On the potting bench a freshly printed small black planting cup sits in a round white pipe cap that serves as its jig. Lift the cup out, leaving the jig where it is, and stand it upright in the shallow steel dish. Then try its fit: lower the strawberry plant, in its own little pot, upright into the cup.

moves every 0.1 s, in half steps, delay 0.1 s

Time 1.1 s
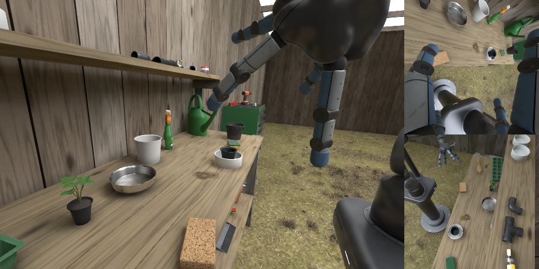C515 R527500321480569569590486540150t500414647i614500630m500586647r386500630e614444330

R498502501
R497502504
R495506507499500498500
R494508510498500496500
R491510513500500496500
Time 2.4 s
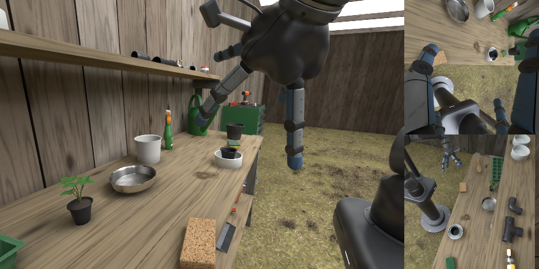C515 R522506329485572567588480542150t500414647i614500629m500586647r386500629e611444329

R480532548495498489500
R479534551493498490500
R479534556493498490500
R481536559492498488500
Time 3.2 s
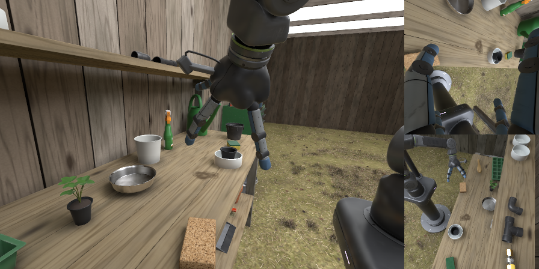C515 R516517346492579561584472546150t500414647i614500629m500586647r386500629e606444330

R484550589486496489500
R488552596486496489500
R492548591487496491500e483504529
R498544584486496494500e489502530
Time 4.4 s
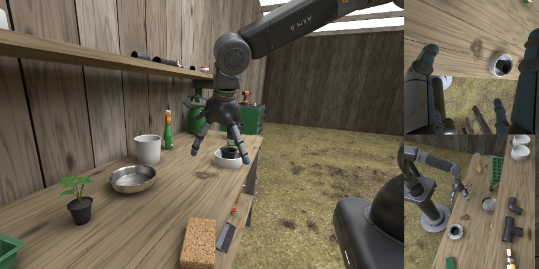C515 R516537384497590543579476557150t500414647i614500629m500586647r386500629e601446343

R524528582489498505500e511504535
R525526579492498506500e513504534
R526522579493498508500e516504532
R529520575493498508500e517504529
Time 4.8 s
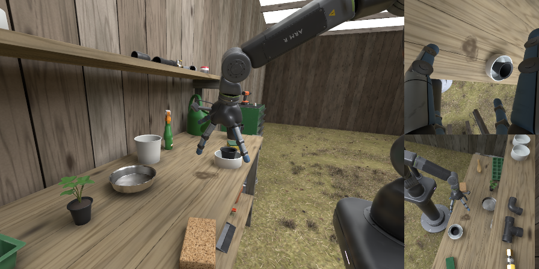C515 R520543399493593537579482559150t500414647i614500629m500586647r386500629e603446348

R531518574494498510500e521504528
R533516569496498509500e523504527
R534514568496500511500e523504524
R533510564498500510500e522504522
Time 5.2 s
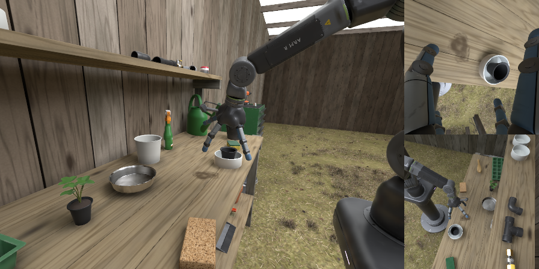C515 R524545411488593533579488561150t500414647i614500629m500586647r386500629e606447353

R533508562498500510500e524504521
R532506558498500510500e525504519
R533506557500500509500e524502517
R532504554501500511500e523502515
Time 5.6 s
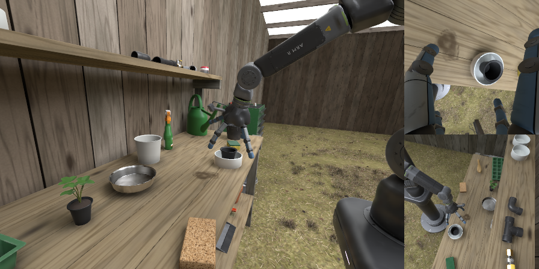C515 R529547419484593532579493561150t500414647i614500629m500586647r386500629e610448357

R532502549502500508500e524502512
R531500543502502508500e523502511
R529500539502502508500
R527500536502502508500
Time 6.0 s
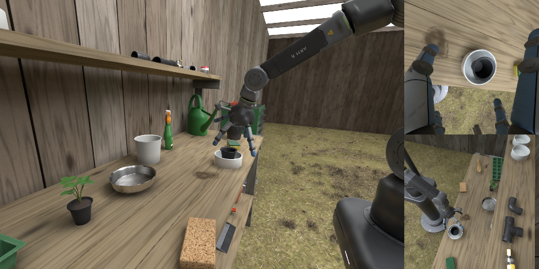C515 R534547428479592533579497561150t500414647i614500629m500586647r386500629e613448359

R523500533
R521498528503500505500
R518498522
R515498517502500504500
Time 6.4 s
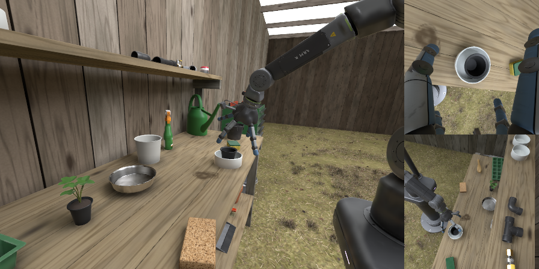C515 R538547434475591534580499560150t500414647i614500629m500586647r386500629e616448360

R512500514
R507500510501502502500
R505500506
hold
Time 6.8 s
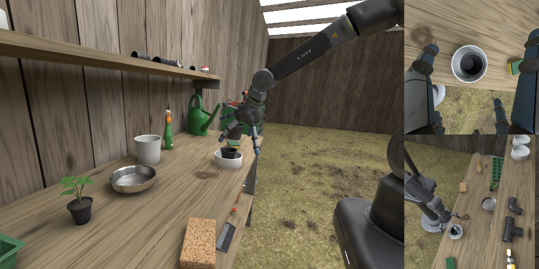C515 R540547436474590535580500560150t500414647i614500629m500586647r386500629e617448360

hold
hold
R493516508t500502500m500498500e508512529
R486536516t500508500m500492500e509522554
R478560527t500512500m500488500
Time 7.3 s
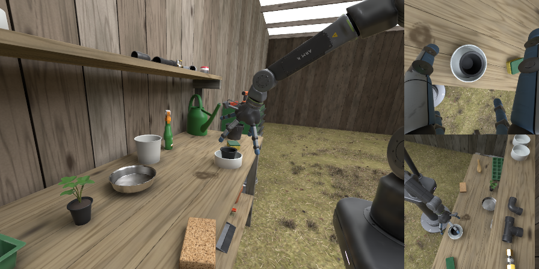C515 R540547436474590535580500559150t500415647i614500629m500585647r386500629e618449361

R473574531501498502500t500511500m500489500
R473576531t500508500m500489500
R476570528t500506500m500489500
R481556521t500505500m500489500
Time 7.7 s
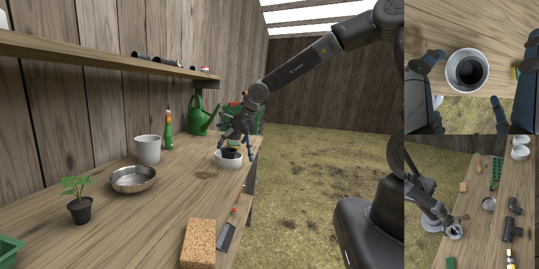C515 R536558441474590535580500560128t500428647i614500629m500572647r385500629e617454373

R488542515t500506500m500489500
R494526510t500507500m500489500
Rt500508500m500490500
Rt500508500m500496500
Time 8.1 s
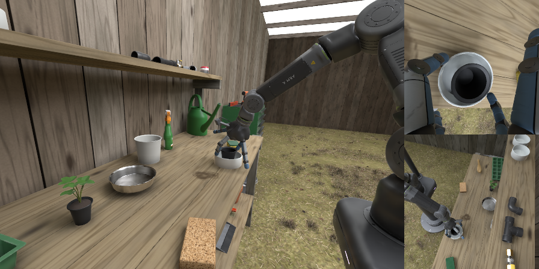C515 R534566444473590535580500560107t500435647i614500629m500558647r385500629e613458379

Rt500508500m500494500
Rt500508500m500490500
Rt500507500m500488500
Rt500508500m500488500
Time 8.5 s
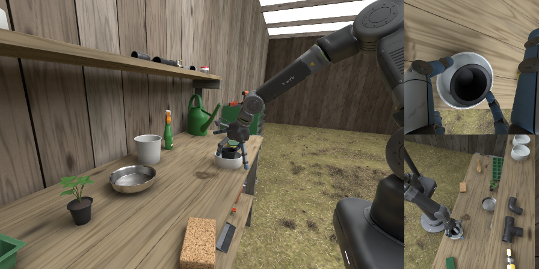C515 R534566444473590535580500560089t500445647i614500629m500550647r385500629e613458380

Rt500512500m500494500
Rt500512500m500494500
Rt500502499m500495499
Rt500502499i498500502m500492498r502500502
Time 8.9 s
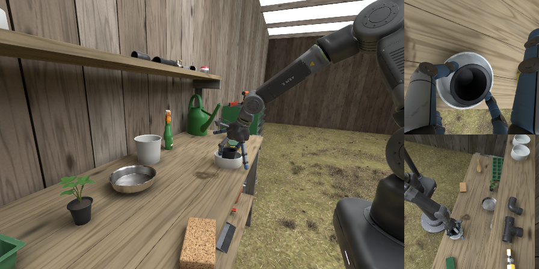C515 R534566444473590535580500560066t500458647i614500629m500540647r385500629e613458379

Rt500502499i496500503m500491498r504500504
Ri495500504r505500504
Ri496500503
Ri494500504r503500503
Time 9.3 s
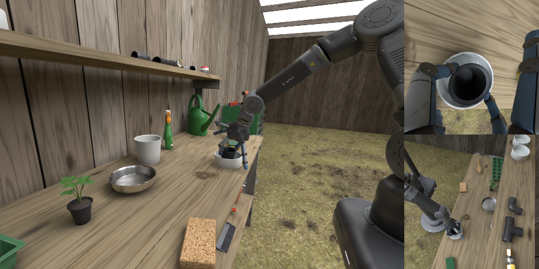C515 R534566444473590535580500560061t500458646i610500633m500535646r390500633e613458379

Ri494500504m500495499r505500503
Ri495500504r505500503
hold
Rr502500502
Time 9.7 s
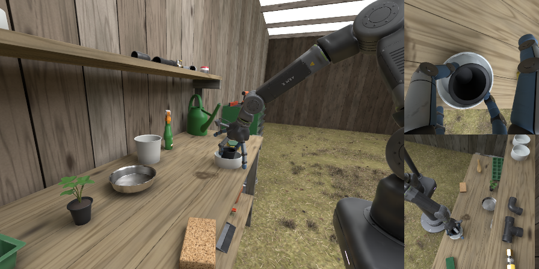C515 R534566444473590535580500560061t500458646i605500637m500535646r395500636e613458379

hold
hold
hold
Rr499500499
hold
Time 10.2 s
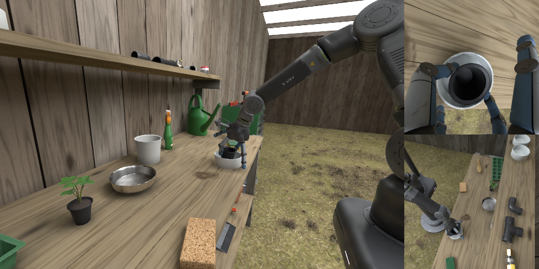C515 R534566444473590535580500560061t500458646i604500638m500535646r397500638e613458379

hold
Rr501500501
hold
hold
Rr499500499
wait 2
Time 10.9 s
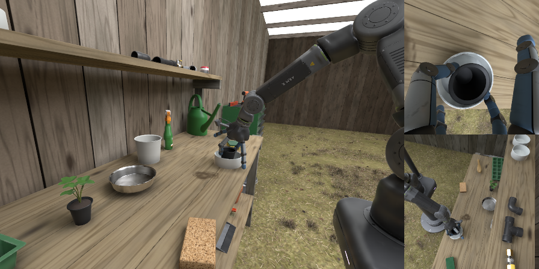C515 R534566444473590535580500560061t500458646i604500638m500535646r397500638e613458379

R500482500r501500500
R499460498
R494430496
R485412492
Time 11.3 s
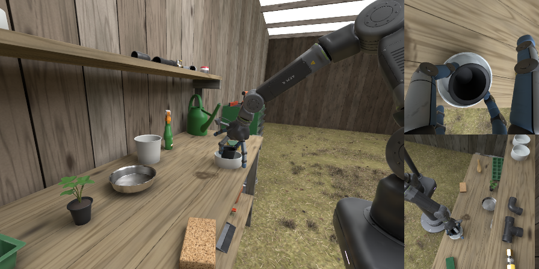C515 R534564444473590535580500560061t500458646i604500638m500535646r397500638e614458379

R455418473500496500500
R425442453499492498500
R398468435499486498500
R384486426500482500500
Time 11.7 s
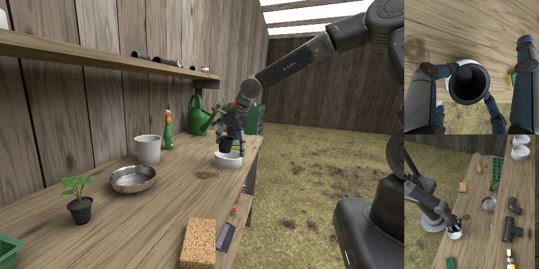C515 R528551441473590535579500561061t500458646i604500638m500535646r397500638e614455374

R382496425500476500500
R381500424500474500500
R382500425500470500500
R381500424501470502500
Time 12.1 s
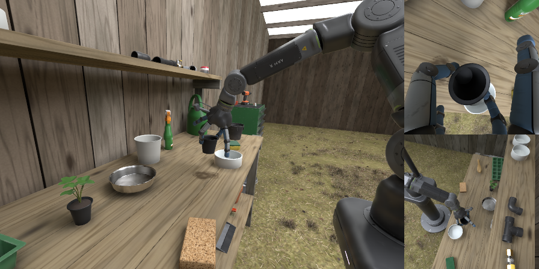C515 R512550430470590532572500569061t500458646i604500638m500535646r397500638e606457377

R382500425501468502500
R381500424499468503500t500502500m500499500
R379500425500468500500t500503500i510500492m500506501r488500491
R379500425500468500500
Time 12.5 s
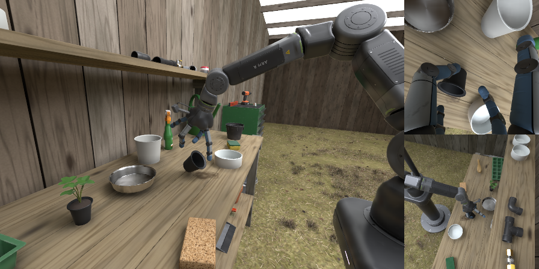C515 R490550417464590526558500582054t500461646i604500638m500531645r397500638e596463381

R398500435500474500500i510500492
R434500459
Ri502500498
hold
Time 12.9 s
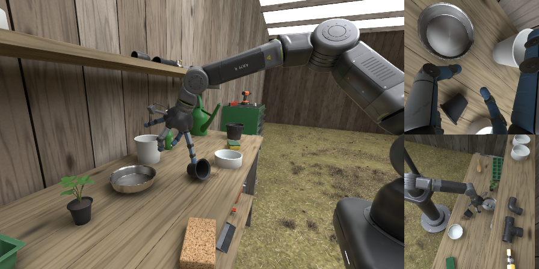C515 R474550406461590520546500589057t500463646i614500630m500536646r386500630e585470383

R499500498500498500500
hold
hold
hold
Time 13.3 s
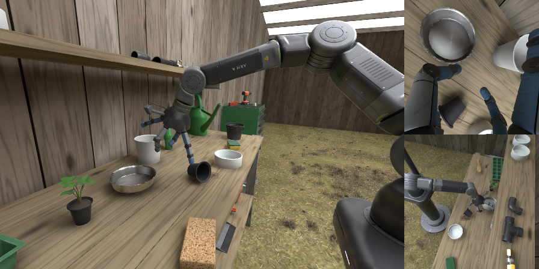C515 R471549405461590519544500590057t500463646i614500629m500537646r386500629e584470384

R516500496499504498500t500495500m500505500
R537502493498508496500t500490500m500510500
R563502488497514495500t500485500m500515500
R582502485494522492500t500486500m500514500
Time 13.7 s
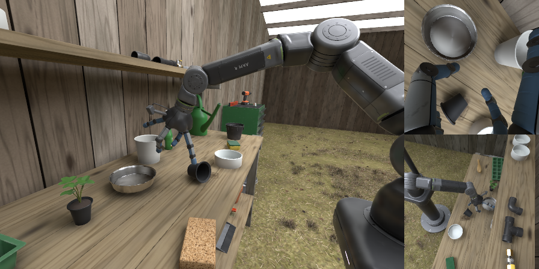C515 R475550404462591520546500589070t500457646i614500629m500543647r385500629e585469383

R597504483492528488500
R603504482489532488500
R605506481490532485500
R601508482491532487500
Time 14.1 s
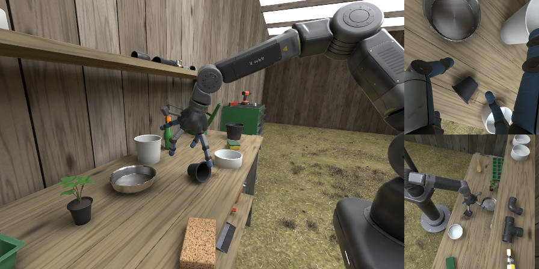C515 R488550402469593521557501582092t500445646i614500629m500554647r385500629e593462379

R591514485492526488500
R577520488494518492500
R555526493496510496500
R532526497
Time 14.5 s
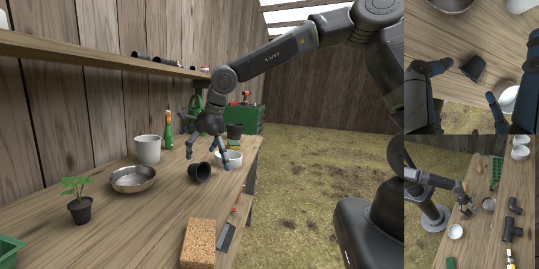C515 R505553399478596520569500572093t500445646i614500629m500554647r385500629e600456373

R516520501
hold
hold
R500502500
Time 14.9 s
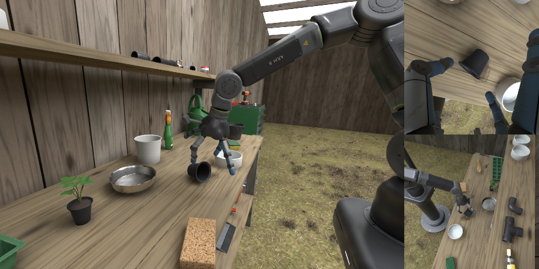C515 R508556399479596520570500571093t500445646i614500629m500554647r385500629e602455372

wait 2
R496518504
R493536508
R489554510
R488560513
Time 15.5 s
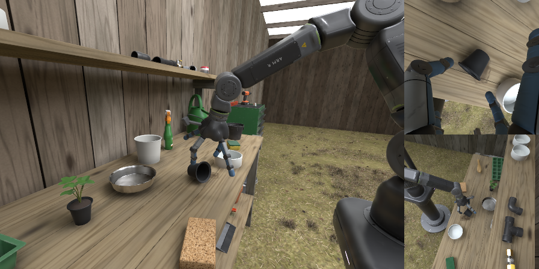C515 R507557399479596520570500571093t500445646i615500629m500554647r385500629e601456373

R488558513
R490552512
R490542507
R494532505
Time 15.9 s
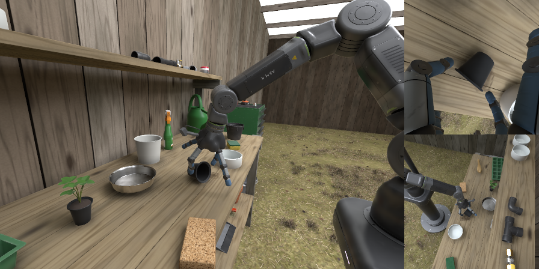C515 R506566401480596520570500571093t500445646i614500629m500554647r385500629e596460378

R495518503
hold
hold
Rt500503500m500497500
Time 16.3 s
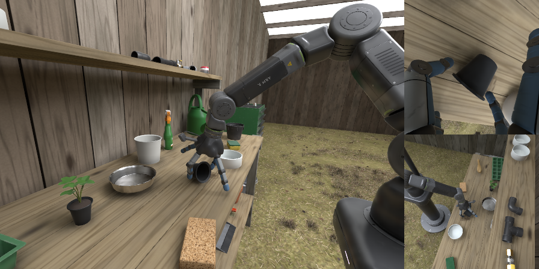C515 R505571402479596520570500571093t500445646i614500629m500554647r385500629e594462380

Rt500509500m500492500
Rt500512500m500488500
Rt500512500m500488500
Rt500511500m500488500
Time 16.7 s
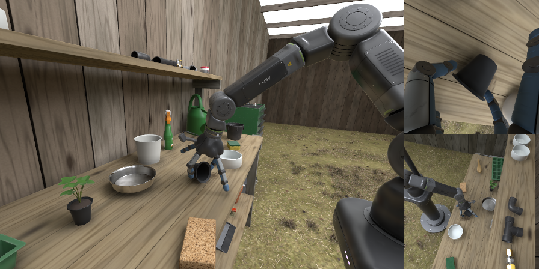C515 R505571402479596520570500571075t500455646i614500629m500546647r385500629e594462380

Rt500501500i499500501m500497500r501500501
Rt500501500i497500502m500497499r503500502
Rt500501500i500500501m500498499r500500501
Rt500503500i499500501m500497500r501500501
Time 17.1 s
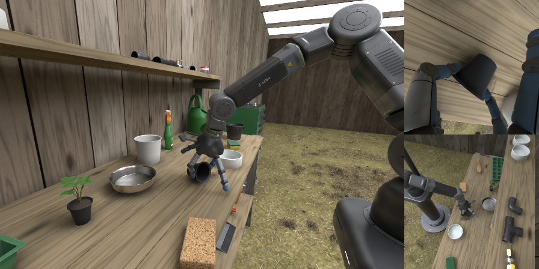C515 R505571402479596520570500571064t500459646i614500630m500539647r386500630e594462380

Ri498500502r502500502
hold
Ri497500503m500497500r503500503
Rm500497499
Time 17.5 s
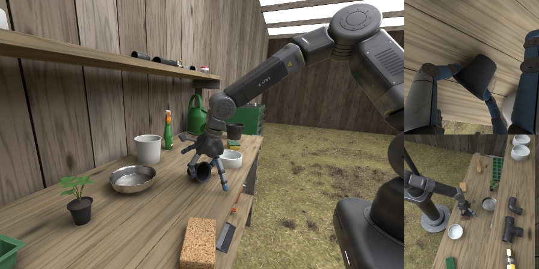C515 R505571402479596520570500571061t500461646i611500632m500539647r389500632e594462380

hold
Ri501500499r499500499
Rt500502500i501500499r499500499
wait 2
R500484500
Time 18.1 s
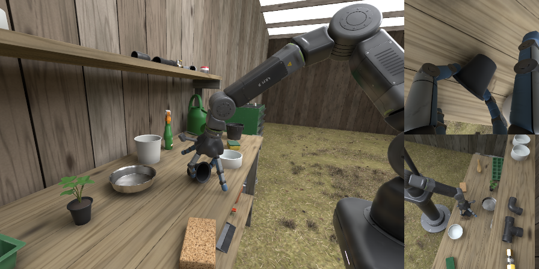C515 R505571402479596520570500571061t500461647i609500634m500538646r391500634e594462380

R500464500
R500436500500504500500
R498420501498508501500
R493420499493520504500
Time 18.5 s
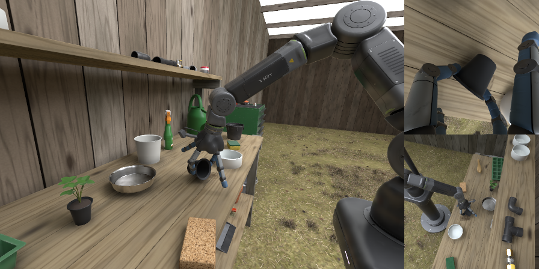C515 R505567402479596520571500571061t500461647i609500634m500538646r391500634e596461378

R488432499488530506500
R480448497486538507500
R475460495485542510500
R470470493485544510500
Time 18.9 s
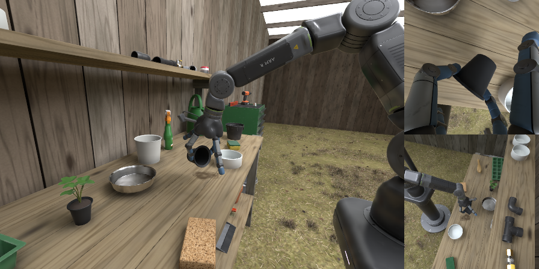C515 R503556402479596518578505563061t500461647i609500634m500538646r391500634e598458375

R466478495485544510500
R465484493485544510500
R465490493485544510500
R466496495485544510500
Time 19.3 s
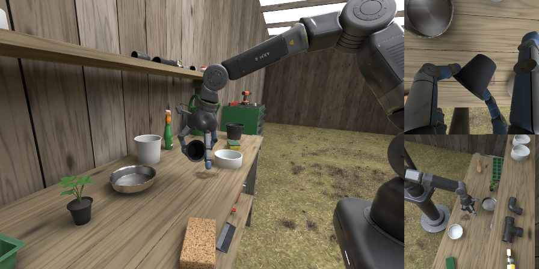C515 R498551401478596515591515538061t500461647i609500634m500538646r391500634e596459375

R465498493485542510500
R468500494485542510500
R468500494485542510500
R468500494483544511500e483514511
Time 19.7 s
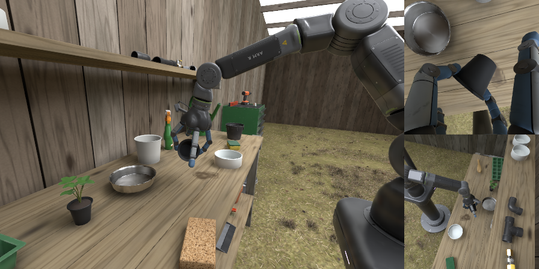C515 R493550400477596513596521516061t500461647i609500634m500538646r391500634e592460375

R469500496483544511500e484516513
R470500493485544510500e485514510
R470500493485542510500e485514510
R470500495485542510500e487516513
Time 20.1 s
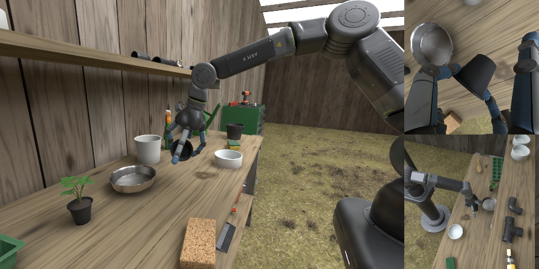C515 R487550399473596510595528487061t500461647i609500634m500538646r391500634e589462377

R470500495485542510500
R470500495485544510500
R472500494485544510500e485512505
R470500495485544510500e487514509
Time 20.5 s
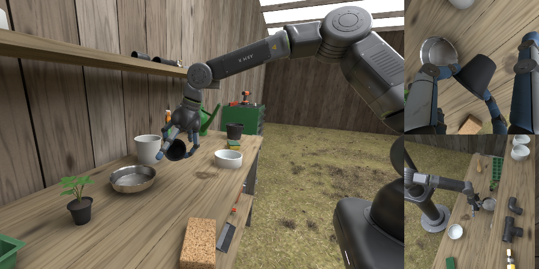C515 R483550398471595508589530465061t500461647i609500634m500538646r391500634e587464378

R470500495483542511500
R470500495483542511500
R470500495485544510500
R471500492485544510500
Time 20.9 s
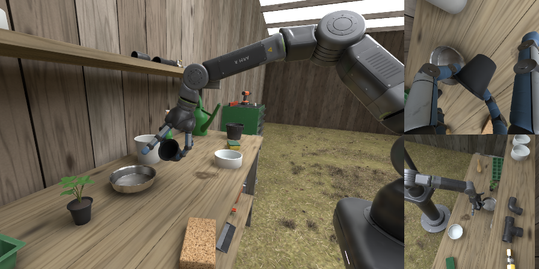C515 R478550397468594507576531442061t500461647i609500634m500538646r391500634e585466379

R470500493485544510500e483508497
R470500493485542510500e487512505
R470500495485542510500
R470500493485542510500
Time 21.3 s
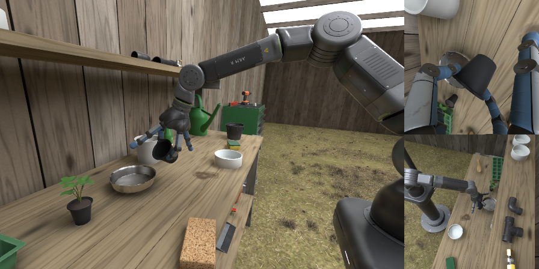C515 R472550396464593508554528421061t500461647i609500634m500538646r391500634e582467379

R470500493485544510500
R467500492485544510500
R467500492485544510500
R467500492483542511500
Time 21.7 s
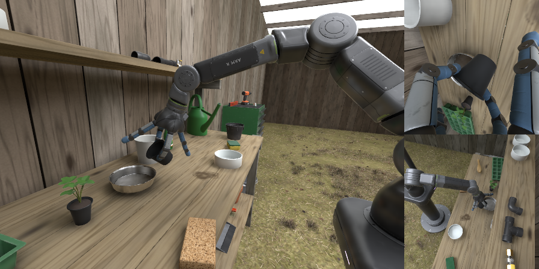C515 R467550395461592509532523408061t500461647i609500634m500538646r391500634e579468377

R465500493483542511500
R463500494485542510500e476512492
R462500492484544508500e473518496
R460500491485544510500
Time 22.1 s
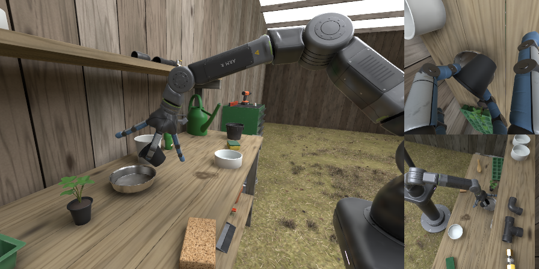C515 R461550394458590510508515401061t500461647i609500634m500538646r391500634e575470375

R457502490485544510500
R452504489485542510500
R448508490485542510500
R450516490488532508500
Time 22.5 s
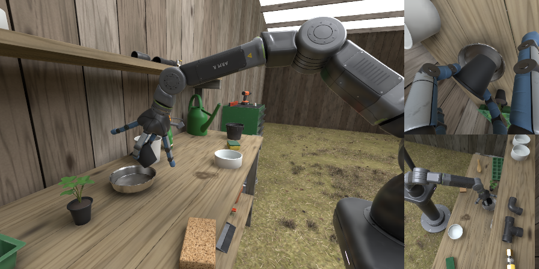C515 R455550393456589513486507401061t500461647i609500634m500538646r391500634e570472374

R454522490494520505500
R468526494
R479524495
hold
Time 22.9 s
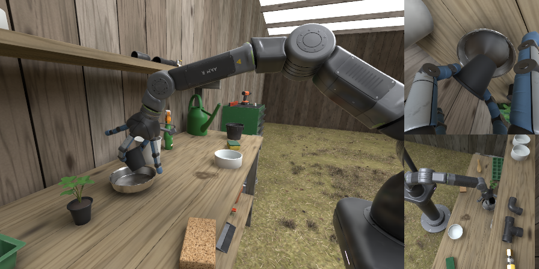C515 R447553391455588515468500405061t500461647i609500634m500538646r391500634e563477371

R497508499500500500500
hold
hold
hold
R500512500
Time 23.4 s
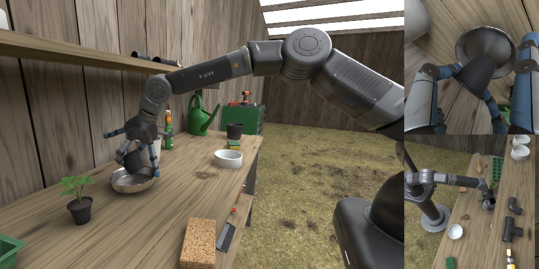C515 R446555391455588515468500405061t500461647i609500634m500538646r391500634e562479371

R503524501
R503534501
R502534499
R502530499
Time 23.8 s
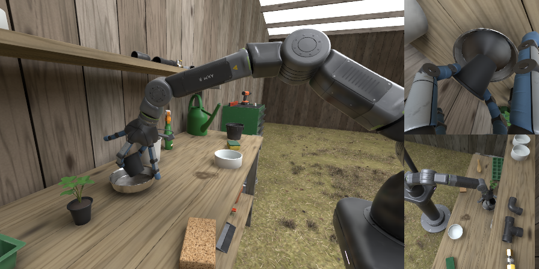C515 R446558391455588515468500405061t500461647i609500634m500538646r391500634e562479371

R504524498
R508516498
R512508496
R516504496
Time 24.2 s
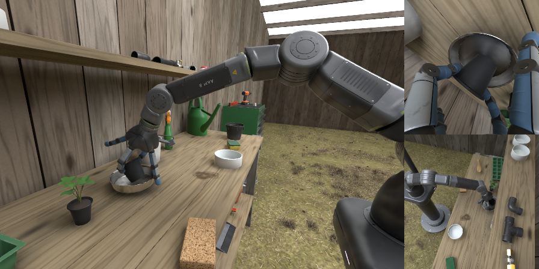C515 R446562390455588515468500405061t500461647i609500634m500538646r391500634e561480372

R518502495
R520502495
R520502495
R519504493
